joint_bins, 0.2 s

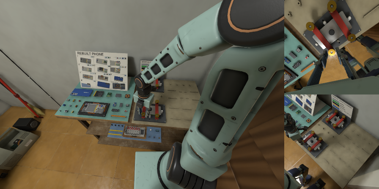R joints 24 17 51 135 -23 36 -108, 333 126 73, 0 0 -100, -47 -88 0, 35. Torso joints 369. Base. Head 0 49. Camera -2 135 638, 66 0 -75, 0 -100 0

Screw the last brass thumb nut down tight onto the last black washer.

144 135 146 127 116 132 63 65 128 128 128 128 128 128
